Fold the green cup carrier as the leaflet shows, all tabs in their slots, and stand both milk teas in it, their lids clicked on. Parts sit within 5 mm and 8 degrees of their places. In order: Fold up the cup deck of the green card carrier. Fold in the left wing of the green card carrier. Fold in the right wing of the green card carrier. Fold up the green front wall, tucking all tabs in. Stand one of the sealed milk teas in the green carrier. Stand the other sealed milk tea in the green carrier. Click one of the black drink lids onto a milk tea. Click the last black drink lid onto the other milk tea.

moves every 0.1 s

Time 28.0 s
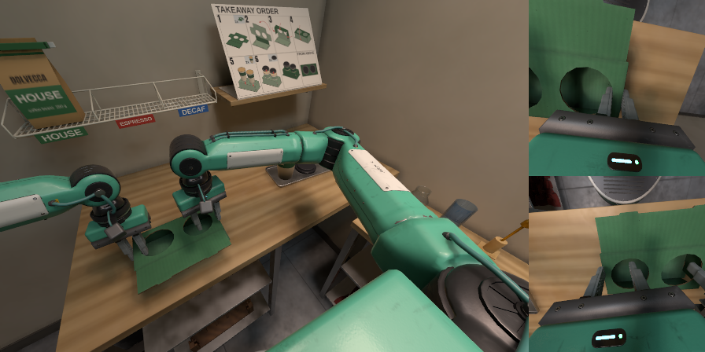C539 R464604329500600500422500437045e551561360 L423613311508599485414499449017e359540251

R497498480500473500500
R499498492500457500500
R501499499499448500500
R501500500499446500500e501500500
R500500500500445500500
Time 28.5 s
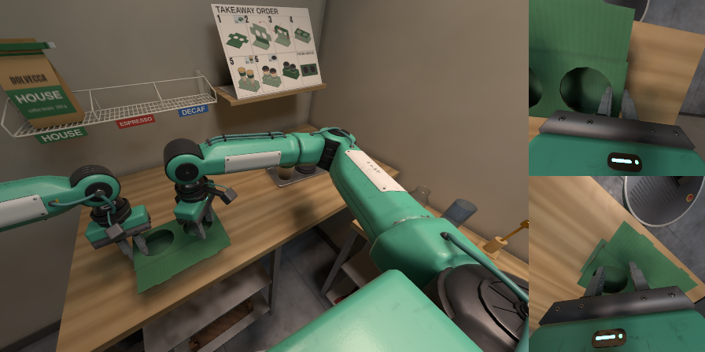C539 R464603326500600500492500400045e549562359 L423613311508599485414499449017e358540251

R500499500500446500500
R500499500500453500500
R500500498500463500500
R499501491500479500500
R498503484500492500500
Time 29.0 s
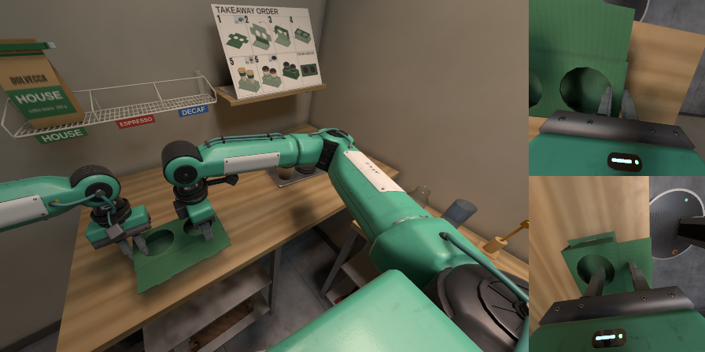C539 R463604323500600500554500416045e548562359 L423613311508599485414499449017e358540251

R498507487
R499511495e499502500
R500512499e501504500
R501511500
R500511500
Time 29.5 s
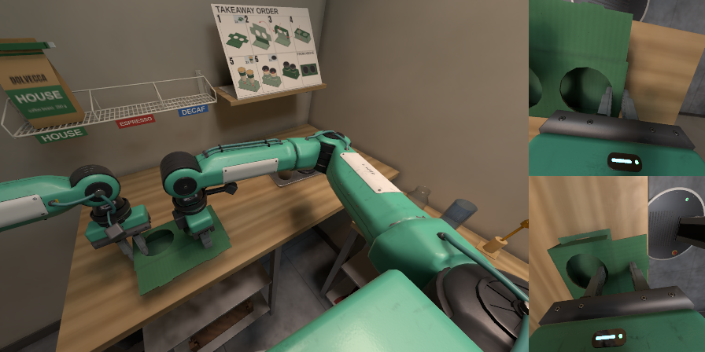C539 R463608321500600500554500416045e546564359 L422613312508599485414499449017e358540251

R500512500500500500489
R500513501
R499512502501501500485
R499512502
R500510501500501500490
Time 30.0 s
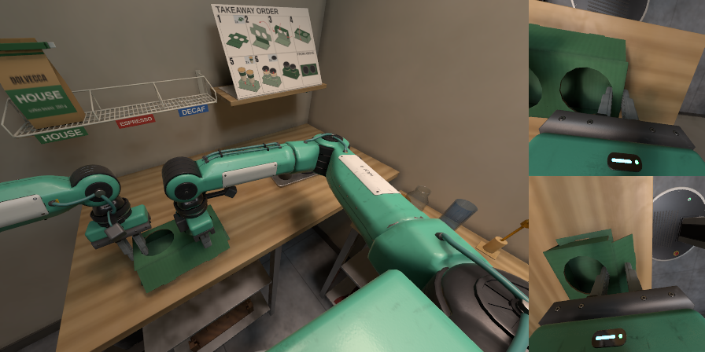C539 R462612322500600500554500416027e546566359 L423613312508599485414499449017e359540251

R499509502
R500507501500500500490
R500507501500500501490
R501506499500500500491 L499506499499499500500
R501506499
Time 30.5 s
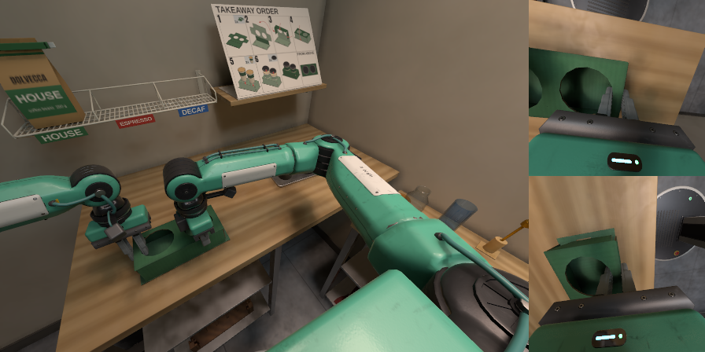C539 R461613323500600500554500416016e546567359 L423613312508599485414499450017e359540251

R501507499
hold
R501508499
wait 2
L500502499499499500522
L501500500
L502501500501499501500
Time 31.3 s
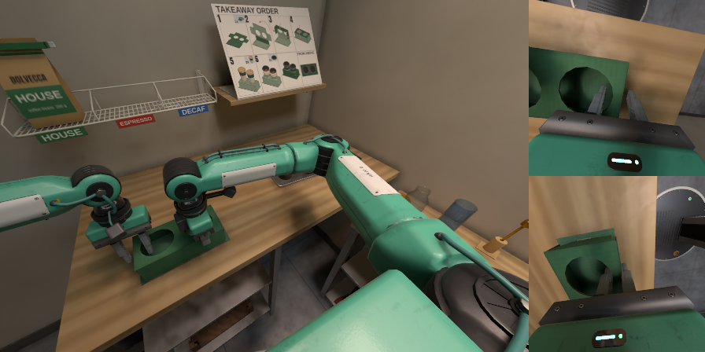C539 R462613323500600500554500416016e546567359 L423613312508599485414499449039e359540251

L502504500503499501500
L501511500504499502500e500502501
L501515501505498503500e500501501
L501516501506498503500
L501515501506499503500
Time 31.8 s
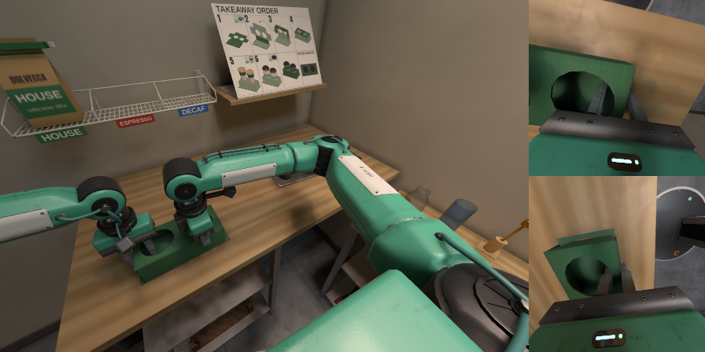C539 R462613323500600500554500416016e546566359 L423620312504600493415500447039e359540251

L501513500
L501510500
R501506500 L500508500
R500505501 L500508500
R499505502
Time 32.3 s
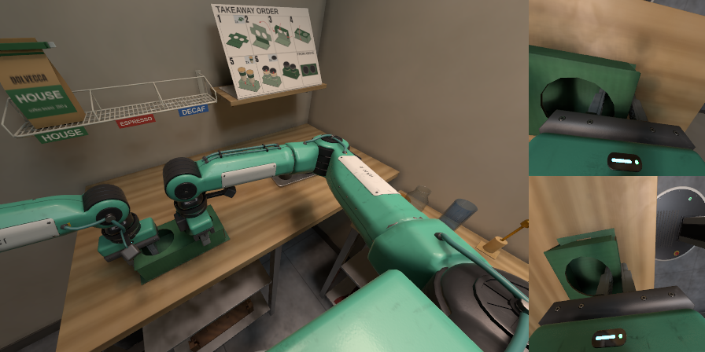C539 R461613323500600500554500416016e546567359 L423624313503600496415500447039e358543252

R498505503
R498505504
R497505505
R497505506500501500500
R497505505
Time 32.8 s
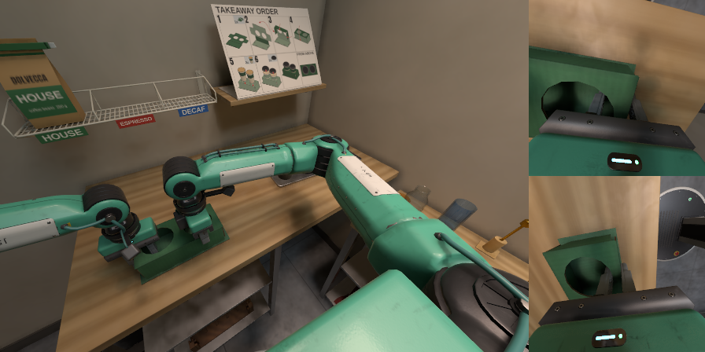C539 R461613325501600499554499416016e546567359 L423624313503600496416500446039e358543252

R497504505
R497504504
R498504503
hold
hold
R499504502499500500500
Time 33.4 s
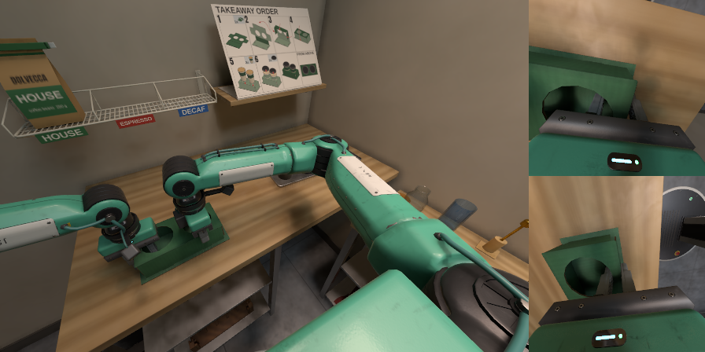C539 R460613326501600500554499416016e545567359 L423624313503600496416500446039e358543252

R498504503
hold
R498504503
hold
R498504503
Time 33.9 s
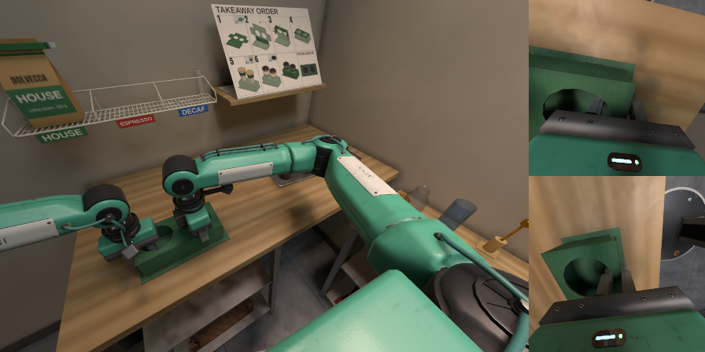C539 R460614326501600499554498416016e545567359 L423624313503600496416500446039e358543252

hold
R499502502
R499503501500501500500
R500505500
R500507499
R501510499
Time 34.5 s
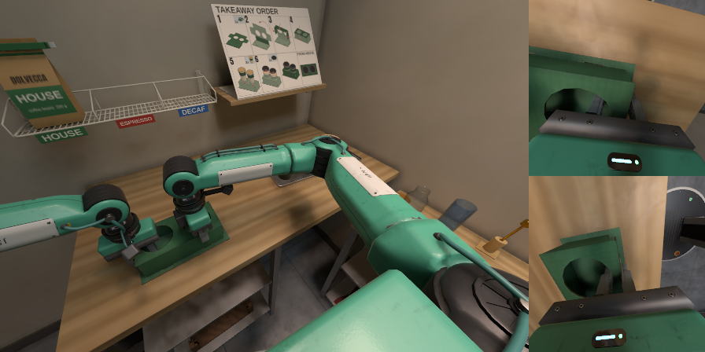C539 R459614326501600499554498416016e545567359 L423624313503600496416500446039e358543252

R501511499
R501513499
hold
R501513499
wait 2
R501507499 L501504499499500500500
R501502500499501500529 L501502499
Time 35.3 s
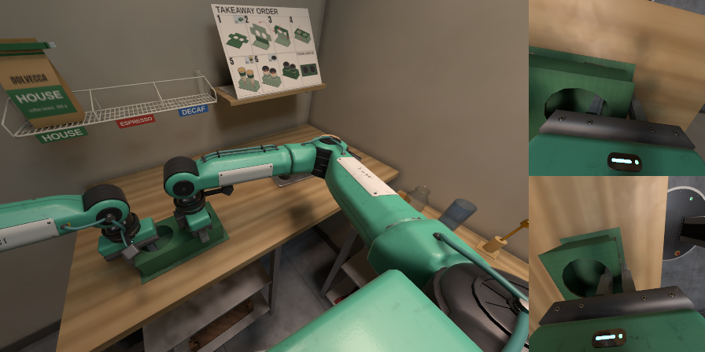C539 R460615326501600499554498416016e545568359 L423624313503600496416500446039e358542252

R501501500 L501501499
R501498500 L501498499
R501486499500500500500 L501489499
R501471499 L501477499
R501457498e496474501 L501463499e501480495
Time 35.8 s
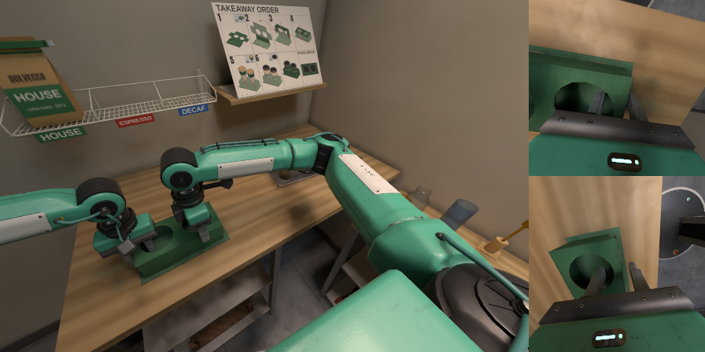C539 R460607326501600498554498416045e546565358 L423617312503600495416500446039e359540250

R501447499e497465502 L501454499
R504444502e502453500 L499450498
R508447508e507458499 L495453494
R519463522e521476500 L485465483
R529482535500500500540 L476479472
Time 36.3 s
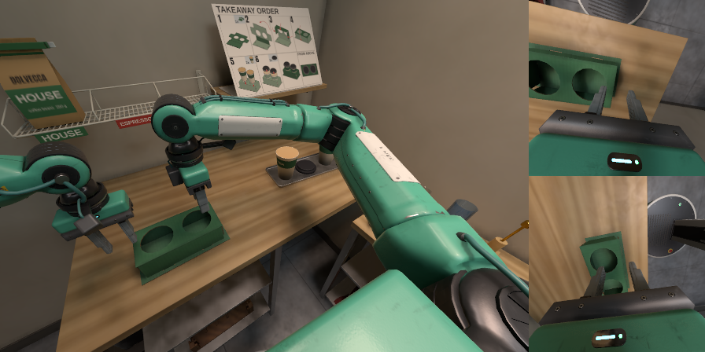C539 R463584330501600498554498416045e550547359 L420597309503600496416500446039e358530242

R536497542501500500540 L470491465
R537503543501500500540 L469495465
R537506543501500500534 L474498471
R537505544 L482498480
R538504544e539503494 L492499489
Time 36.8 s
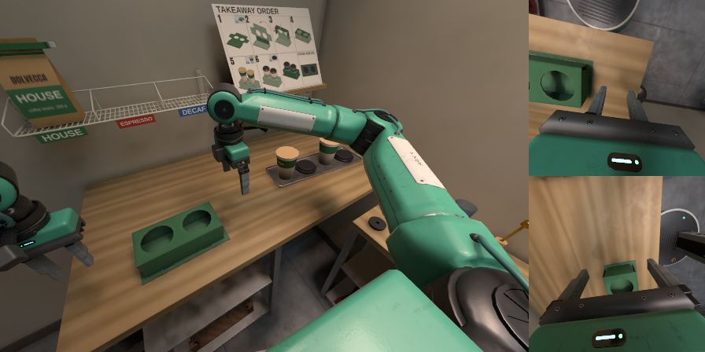C539 R484585356501600499554499416110e572550359 L406594293503600496416500446039e350533221

R538503544 Le500499498
R537501544 L501500499
R537501544501499500500
R537502543
R537501543
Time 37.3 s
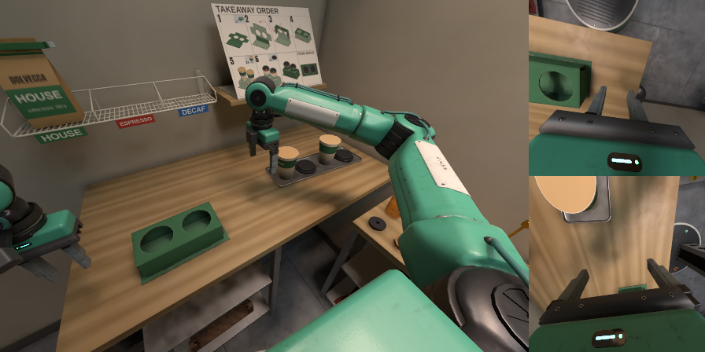C539 R503586379501600500555499416110e589551355 L406594293503600495416500446039e350533220

R537500543
R537500544501500501500
R536500544
R535500542e509498496
R528500533
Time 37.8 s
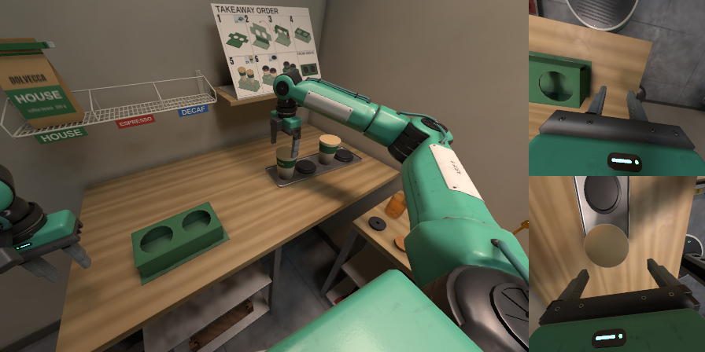C539 R522587402500600500555500416110e597553351 L406594293503600495416500446039e350533220

R520500523
R510500511
hold
hold
hold
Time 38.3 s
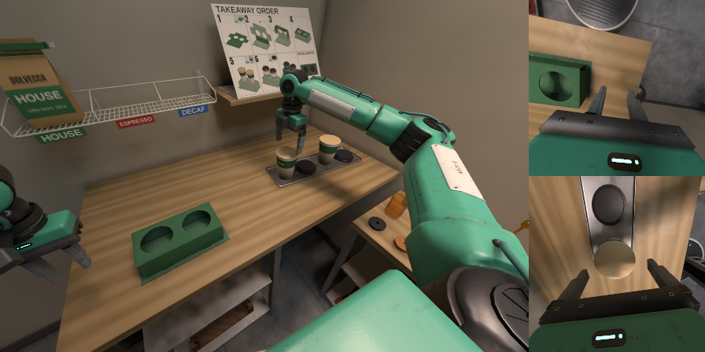C539 R525587406500600500555500416110e598552351 L406594293503600495416500446039e350533220

hold
hold
R499499499
R499499498 L499499499
R499499498
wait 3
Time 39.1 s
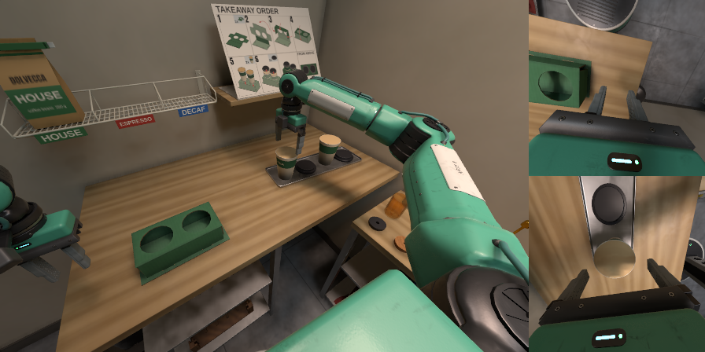C539 R525587406500600500555500416110e598552351 L405594293503600495416500446039e350533220

R501512502
R501525505500500500497
R502533504 L501500499
R501530501500500500497
R501519499
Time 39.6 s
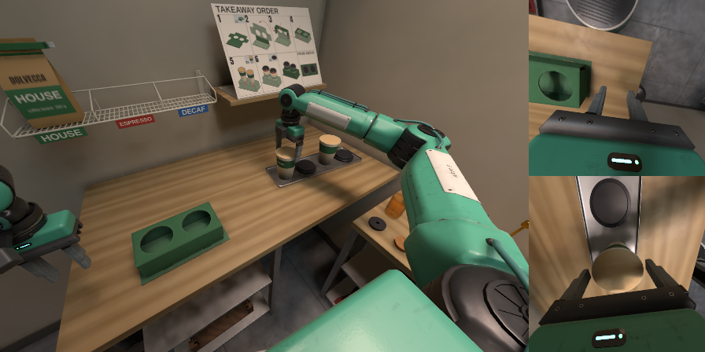C539 R525599408500600500555500416104e598557351 L406594293503600495416500446039e350533219

R500506498500500500497
hold
R500498499500500500497
hold
R500499499500500500497
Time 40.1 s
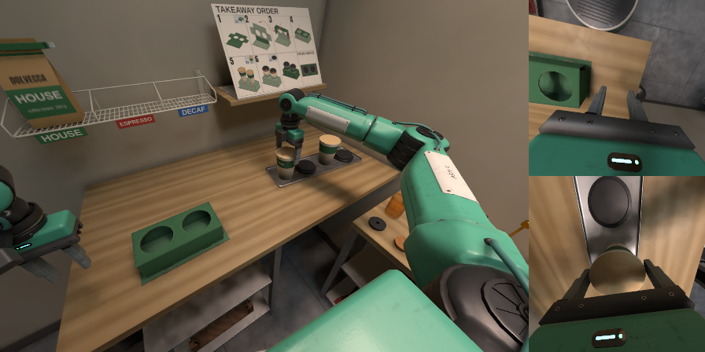C539 R525601408500600500555500416098e598558351 L406594293503600495416500446039e350533220

hold
R500499499501500500497
hold
R501499499500500500497
hold
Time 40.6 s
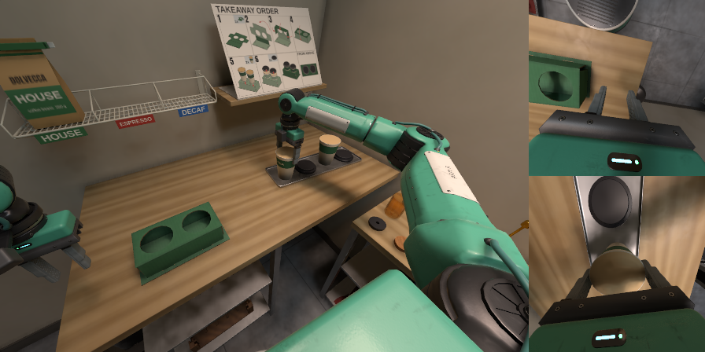C539 R525601408500600500555500416089e598558351 L406594293503600495416500446039e350533220

R500499499500500500497
hold
R500499499500500500497
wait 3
R499487498
R498475496e496488502 Le500500501
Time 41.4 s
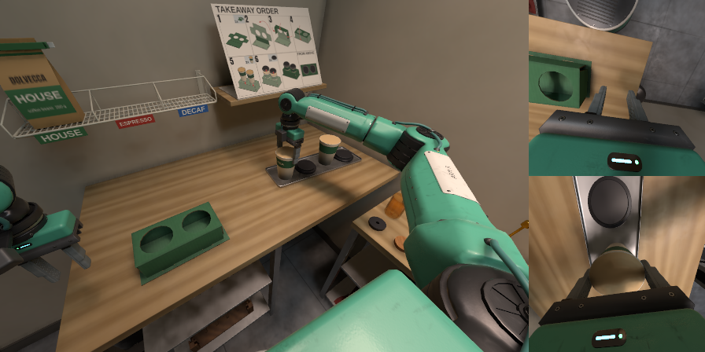C539 R525600408500600500555500416087e598558351 L406594293503600495416500446039e350533219

R490463490
R482458482
R473462475
R468471470
R465479467
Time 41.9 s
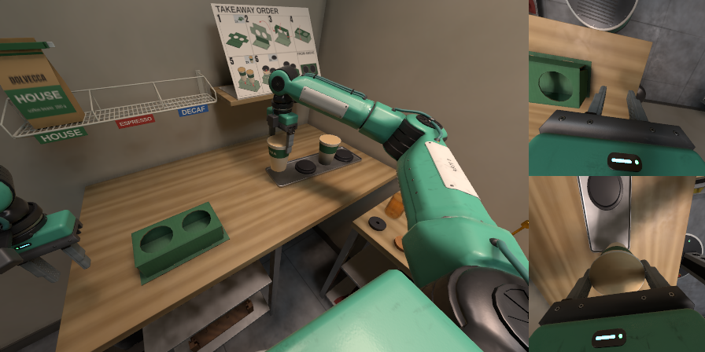C539 R515583398500600500555500416087e593551353 L406594293503600495416500446039e350533220

R464483466e481492506
R464487465e481486505
R463490464e478483505
R462494464e476485505
R462496465
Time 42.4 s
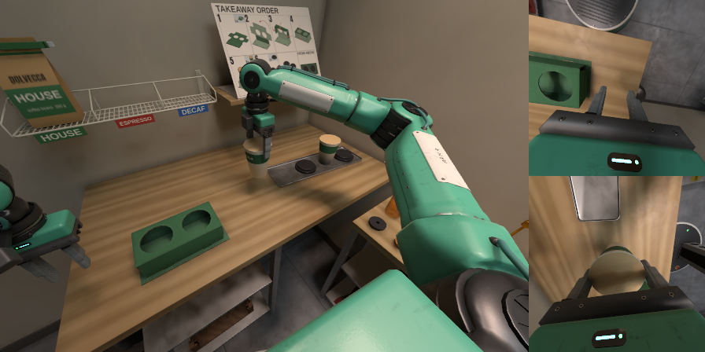C539 R498577382500600500555500416087e583544356 L406594293503600495416500446039e350533219

R463497465 L500499499
R463498464
R463499464
R463499464
R463499465e463494502
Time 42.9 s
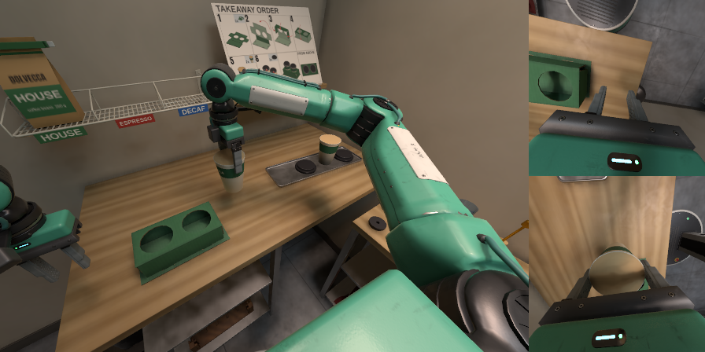C539 R476577362500600500555500416087e567542358 L406594293503600495416500446039e350533219

R463499465
R463498465
R463498464
R463498464
R463499464e457494494
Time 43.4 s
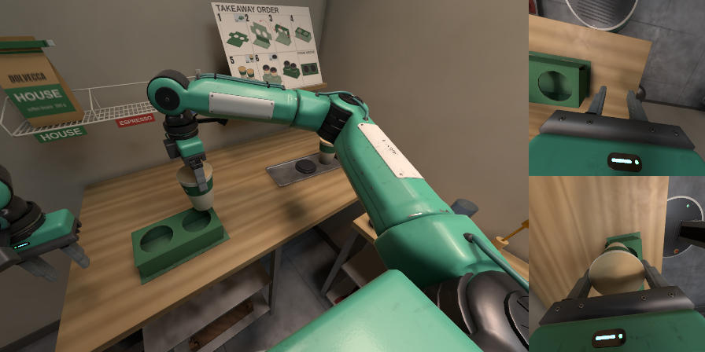C539 R456577344500600500555500416087e546540358 L406594293503600495416500446039e350533219

R464500465
R464501466
R464503465
R465504467
R473504473e467499488
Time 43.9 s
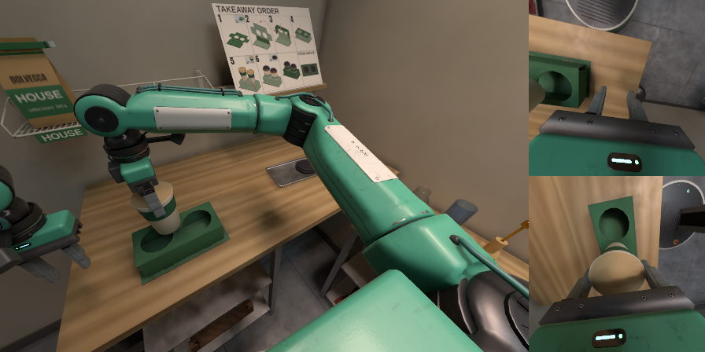C539 R436580326500600500555500416087e524539352 L406594293503600495416500446039e350533220

R482502481
R492500491
R499499497
hold
hold
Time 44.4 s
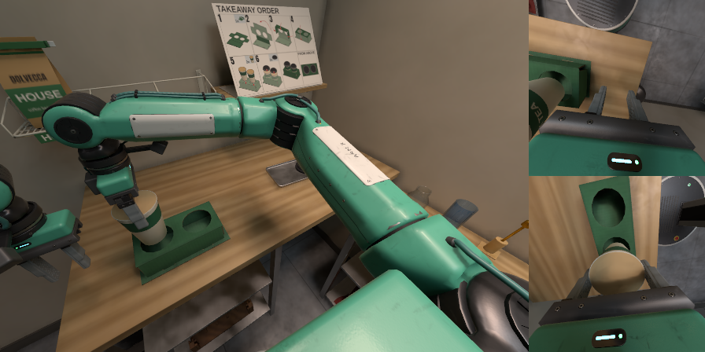C539 R431581321500600500555500416087e519539350 L406594293503600495416500446039e350533220

hold
hold
R502497499
R503497500
hold
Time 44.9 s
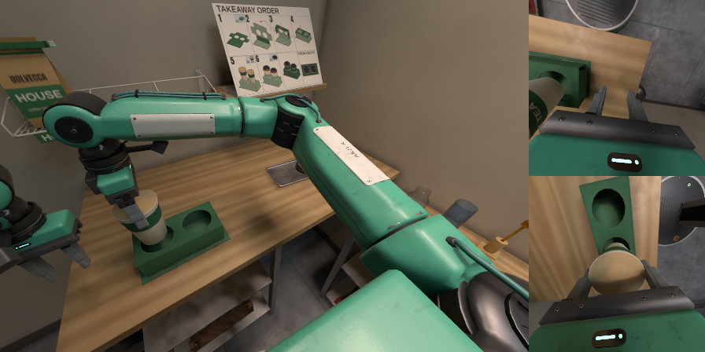C539 R431581321500600500555500416087e519538350 L406594293503600495416500446039e350533220

hold
hold
R501503499
R501509499
R501516499
R501520500
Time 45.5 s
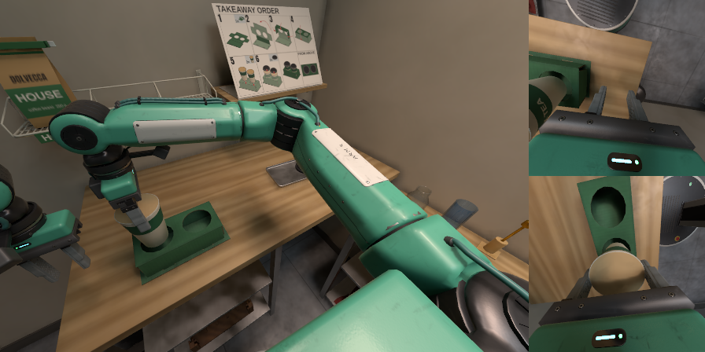C539 R431585321500600500555500416087e519541350 L406594293503600495416500446039e350533220

R502522500
R502522499
R502523499e499511501
R501521499
R501515499
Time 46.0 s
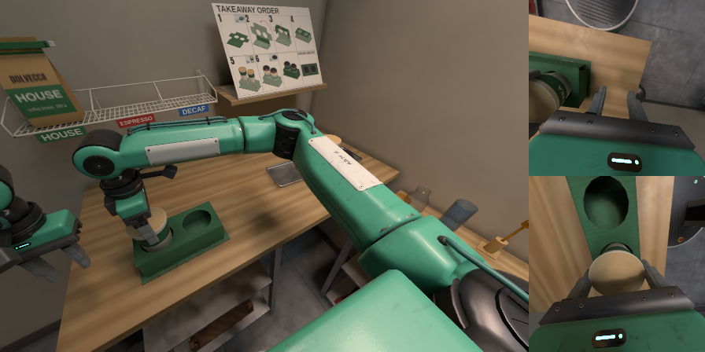C539 R431598321500600500555500416087e519547351 L406594293503600495416500446039e350533220

R502509499
R502504500
R502502500
hold
R501502500500500500523
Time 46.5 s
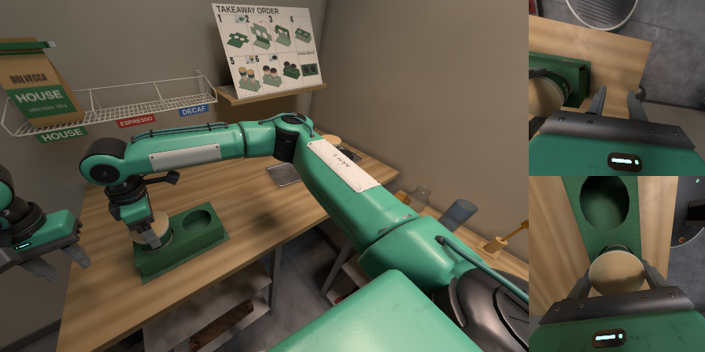C539 R431601321500600500555500416087e519549352 L406594293503600495416500446039e350533220

R501501500
R501500500
hold
hold
hold
hold
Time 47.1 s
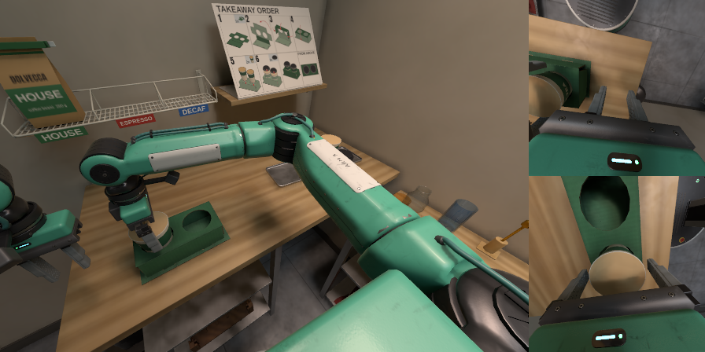C539 R431601321500600500555500416110e519549352 L406594293503600495416500446039e350533220

hold
R501487499
R502473500
R506459503
R512455507e510477501
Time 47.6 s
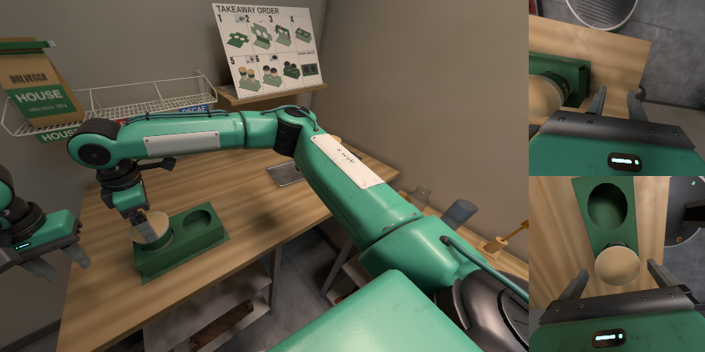C539 R432589322500600500555500416110e520545351 L406594293503600495416500446039e350533220

R525466517e523482506
R537484526e538494512
R544497532e546503514
R545502533
R545504533
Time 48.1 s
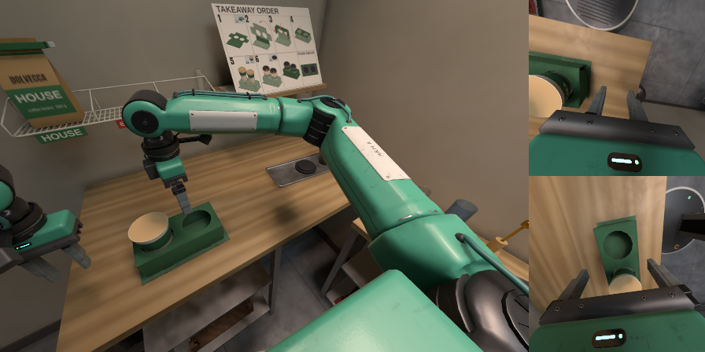C539 R451584337499600500555500416110e539541357 L406594293503600495416500446039e350533220

R544504532
R545503532
R545502533e546505502
R545501533e545502499
R544500533
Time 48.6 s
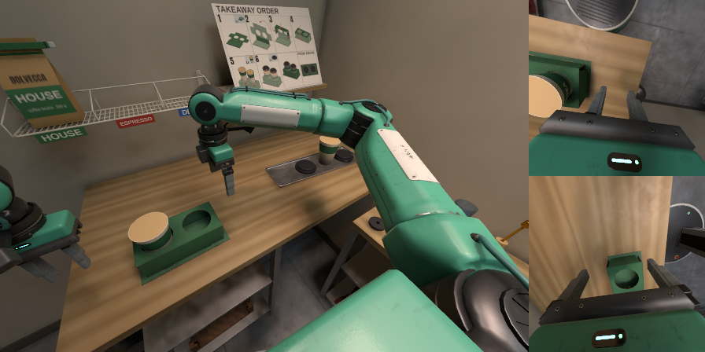C539 R474585355500600500555500416110e564544359 L406594293503600495416500446039e350533219

R544500532
R544499533
R545500533
R545500533e537502491
R544500532
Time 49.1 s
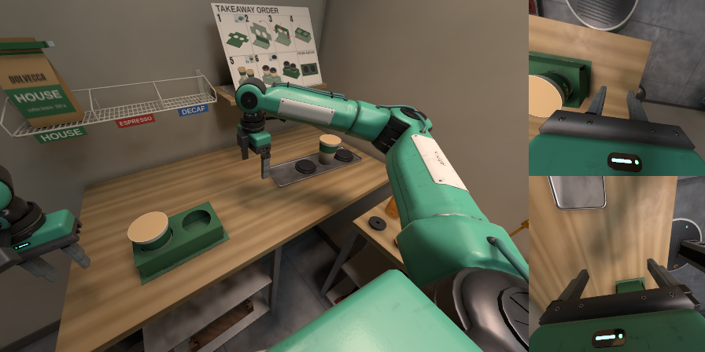C539 R497586372500600500555500416110e585547355 L406594293503600495416500446039e350533219

R544499532
R544500533
R543499533
R543499533e522500490
R544500532
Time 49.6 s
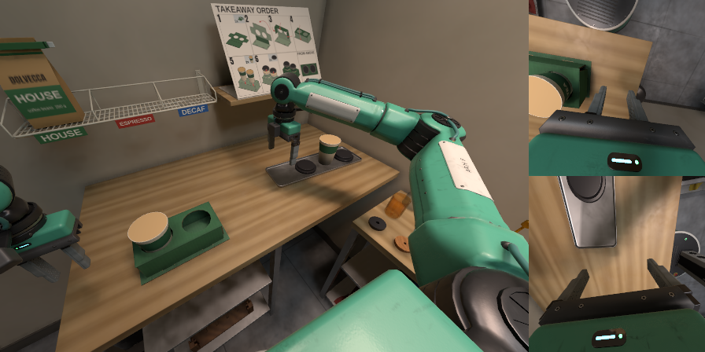C539 R520586390500600500555500416110e600549350 L405594293503600495416500446039e350533219

R544499532
R543499532
R543499533
R543500533
R544500532e509499494
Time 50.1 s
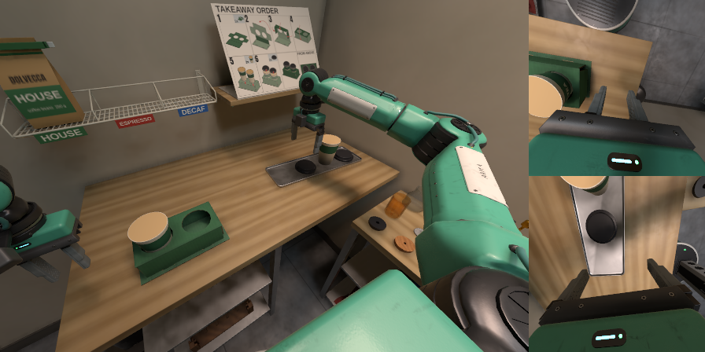C539 R543586408500600499555500416110e609550346 L405594293503600495416500446039e350533220

R544500532e505496497
R544499532501500500500
R543499533
R542500533
R540499531
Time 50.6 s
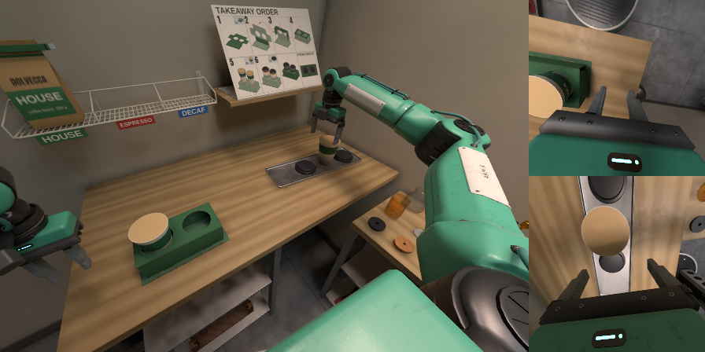C539 R565587425500600500555500416110e610551345 L405595293503600495416500446039e349533220

R533499525
R523499517
R511499508
hold
hold
